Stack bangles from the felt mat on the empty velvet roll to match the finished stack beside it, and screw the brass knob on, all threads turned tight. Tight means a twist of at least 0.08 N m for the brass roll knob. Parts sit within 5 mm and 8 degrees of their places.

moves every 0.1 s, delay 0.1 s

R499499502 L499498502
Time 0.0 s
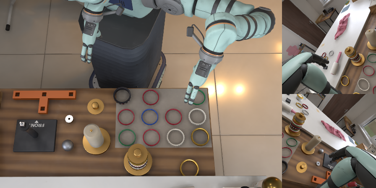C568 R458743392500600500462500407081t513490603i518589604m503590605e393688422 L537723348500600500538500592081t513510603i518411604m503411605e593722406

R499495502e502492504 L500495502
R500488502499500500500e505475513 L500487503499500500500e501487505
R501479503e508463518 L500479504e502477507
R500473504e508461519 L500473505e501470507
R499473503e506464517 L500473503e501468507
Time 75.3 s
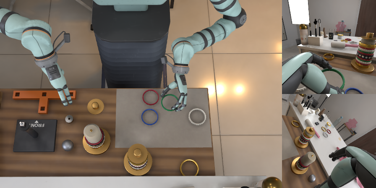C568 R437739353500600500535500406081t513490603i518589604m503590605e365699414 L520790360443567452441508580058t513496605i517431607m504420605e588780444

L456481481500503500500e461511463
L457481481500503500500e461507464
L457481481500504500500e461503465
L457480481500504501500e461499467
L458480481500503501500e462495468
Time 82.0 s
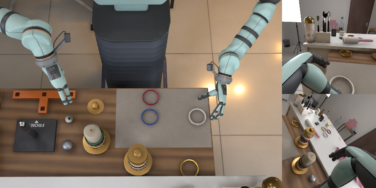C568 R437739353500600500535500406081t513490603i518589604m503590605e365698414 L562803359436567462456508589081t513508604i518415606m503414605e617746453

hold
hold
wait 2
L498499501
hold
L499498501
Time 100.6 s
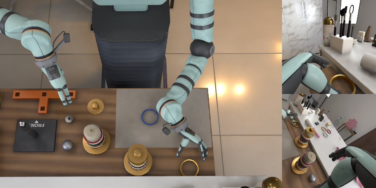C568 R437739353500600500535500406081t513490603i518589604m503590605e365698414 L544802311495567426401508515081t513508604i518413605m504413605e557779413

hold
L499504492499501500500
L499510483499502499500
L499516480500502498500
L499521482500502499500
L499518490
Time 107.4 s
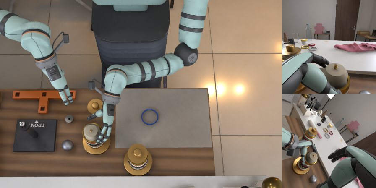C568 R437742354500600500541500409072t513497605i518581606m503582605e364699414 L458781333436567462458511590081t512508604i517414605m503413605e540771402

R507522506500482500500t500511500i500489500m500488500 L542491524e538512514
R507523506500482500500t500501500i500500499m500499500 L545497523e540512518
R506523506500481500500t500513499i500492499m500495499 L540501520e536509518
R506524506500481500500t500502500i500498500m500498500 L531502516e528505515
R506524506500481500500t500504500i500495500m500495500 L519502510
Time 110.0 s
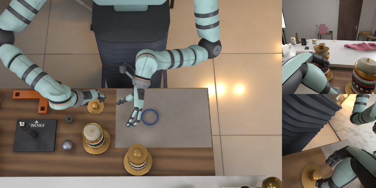C568 R451801366500600500592500538042t513512605i518567606m503567605e378741402 L483780346436567462458511590081t512508604i517414605m503413605e564778414

hold
R502498501
hold
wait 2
R501506501
R502514502
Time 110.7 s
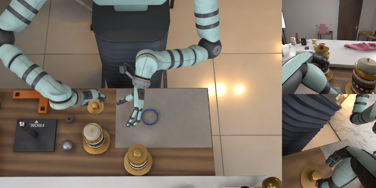C568 R451802366500600500592500538042t513512605i518567606m503567605e378742401 L483780346436567462458511590081t512508604i517414605m503413605e564778414

R502518502
R501520501
R500515501
R500510502499500501500
hold
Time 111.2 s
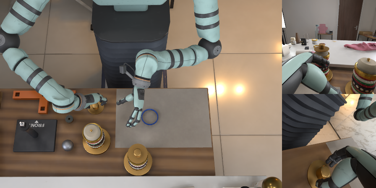C568 R451812366500600500592500538042t513512605i518567606m503567605e381747402 L483780346436567462458511590081t512508604i517414605m503413605e564778414

R501500501 L501499501
hold
Rt500506500i500494500m500495500
Rt500511500i500488500m500489500
Rt500512500i500487500m500488500
Rt500510500i500493500m500490500
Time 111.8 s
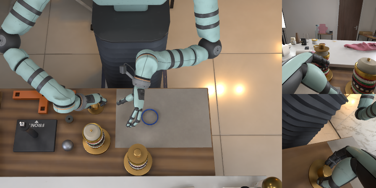C568 R451812366500600500592500538028t513519605i518559606m503560605e381747402 L483780346436567462458511590081t512508604i517414605m503413605e564778414

Rt500500499m500495500
Rt500504498i500495498m500500499
Rt501512496i500490497m500498498
Rt501515496i499490497
Rm500497499
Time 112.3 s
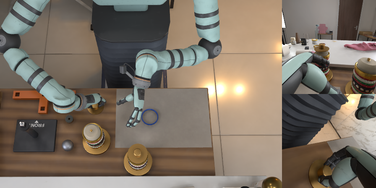C568 R451812366500600500592500538021t513521604i518555605m503556605e381747402 L483780346436567462458511590081t512508604i517414605m503413605e564778414

Rt501513497
R501492501
R501481501t502514497
R501468498500497500500
R501456493500492500500t502515496i500489497m500496499e501475486
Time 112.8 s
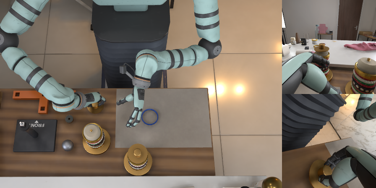C568 R451805365500600500592501540021t513522604i517555606m503556605e380743401 L483780346436567462458511590081t512508604i517414605m503413605e564778414

R502451488500488500500t502516495i500488496e507471481
R503451484500485500500t502517495i500487496m501495498
R503452482501483500500 L498501499
R503453482501482500500i499487496 L491505496
R503456477500482500500m500495498 L483509492500499500500
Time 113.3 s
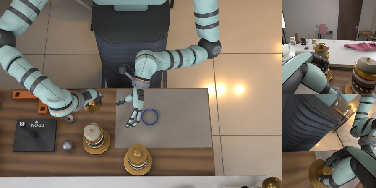C568 R452782358500600500579500562020t513522604i519555606m504556605e384731393 L482781345436567462458511590081t512508604i517414605m503413605e564778414

R503463468500483500500 L475513487501499501500
R503475460500487501500 L471516485501499501500e474495487
R504488453499491501500 L471517484e473493486
R503498457499494500500e558501481 L475515487500499501500e475494490
R502501468499496500500e555504487 L482510491501499501500
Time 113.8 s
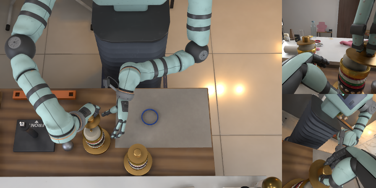C568 R454768336500600500561499580020t513522604i519555606m503555605e405721380 L467790337436567462456509589081t512508604i517414605m503413605e551777409

R502501483499498501500e541502493 L489505496
R501500495
L500498501
hold
hold
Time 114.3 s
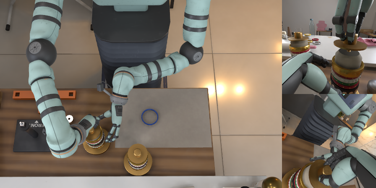C568 R454769329500600500558500581020t513522604i519555606m503555605e421722377 L463792335436567462456508589081t512508604i517414605m503413605e546775407

hold
hold
R500499503
R500499504
hold
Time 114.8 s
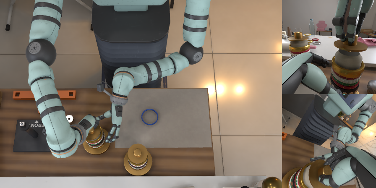C568 R454769329500600500558500581020t513522604i519555606m503555605e420722377 L463792334436567462456508589081t512508604i517414605m503413605e546775407

hold
hold
R501498503
R501498504
R500499504
R500500503
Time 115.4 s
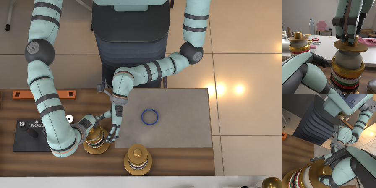C568 R454770330500600500558500581020t513522604i519555606m503555605e419722377 L463792334436567462456508589081t512508604i517414605m503413605e546775407

R501500502e506505500
R501500502
R501501502
R501501502
R500501502
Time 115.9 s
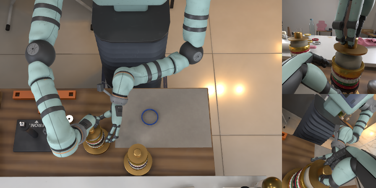C568 R454771330500600500558500581020t513522604i519555606m503555605e420724377 L463792334436567462456508589081t512508604i517414605m503413605e546775407

R500500502
hold
hold
R501498502500511500500 L497507499499500501500m500501500
R501498502500523500500e474513507 L494518498498500502500
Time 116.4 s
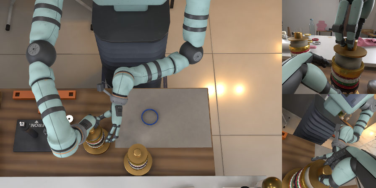C568 R454772330500600500564500577020t513522604i519555606m503555605e417725378 L462794334435566462456508589081t512508604i517414605m503413605e545775407

R501498502500533500500 L490528496498500503500
R501498502500541500500 L488533495498500504500
R501498502499544500500 L490529496498500503500
R501498502499544499500 L493520497e488497498
R502499501500545499500 L497512499e493496497
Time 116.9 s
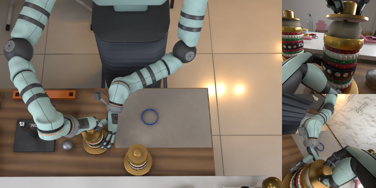C568 R454772330499600500598501521020t513522604i519554606m503555605e399732384 L457808331432562460455509589081t512508604i517414605m503413605e540776409

R502499501500545500500t504517495 L500506500
R502498501500544500500 L501502501
R502499500500544499500 Lt500499500
R501499500500544499500
R501499501500544500500 Lm499501501
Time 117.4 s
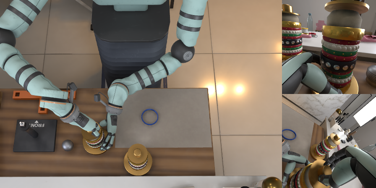C568 R455772330500600500574500433020t513522604i519554606m503555605e383729393 L456811331433562459455510589081t514507604i517414605m504413605e538776408

R501499500500544500500 Lt499500500m498502501
R501499500500544500500 Lt498499500
R501499500500545501500
R501499500500545501500
R501499500500545501500
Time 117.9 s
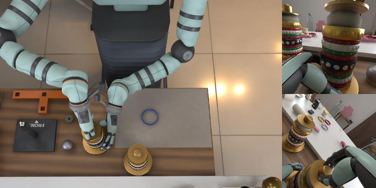C568 R455772329501600500499500400020t513522604i519554606m503555605e389726389 L456811331433562459455510589081t514508604i517414605m504413605e538776408

R500499500500544501500 Lt498499500m497502501
R500498500500537502500
R501498500500528502500 Lm497503501
R500498500500516502500 Lt498499500
hold
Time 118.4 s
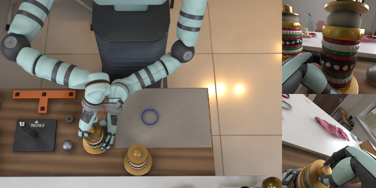C568 R455772329500600499442500418020t513522604i519554606m503555605e401723382 L456811331433562459455510589081t513508604i517414605m504413605e538776408

Lm497503500
Lt497498499
hold
Lt498496500
Lt498495501
R501498499 Lm497504501
